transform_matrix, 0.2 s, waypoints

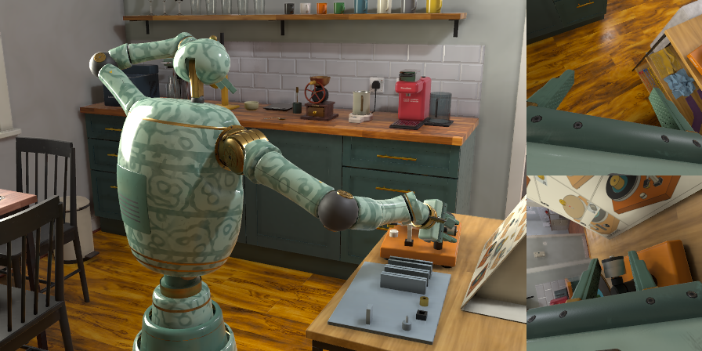R 581 -539 102, 87 -11 -49, -50 -26 -82, 41. L 410 320 441, 66 -16 -73, -24 -97 0, 110. Base. Camera -807 -1450 724, 59 76 -28, 79 -62 -1
right matrix: 0.041 -0.500 0.865 0.581 -0.958 -0.265 -0.107 -0.539 0.282 -0.825 -0.490 0.102; gripper: 0.041
left matrix: 0.712 -0.238 0.660 0.410 -0.178 -0.971 -0.159 0.320 0.679 -0.004 -0.734 0.441; gripper: 0.110
base: 0.000 0.000 0.000

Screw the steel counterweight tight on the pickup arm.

right matrix: 0.042 -0.495 0.868 0.580 -0.959 -0.264 -0.104 -0.539 0.281 -0.828 -0.485 0.102
left matrix: 0.712 -0.238 0.660 0.410 -0.178 -0.971 -0.158 0.320 0.679 -0.005 -0.734 0.441
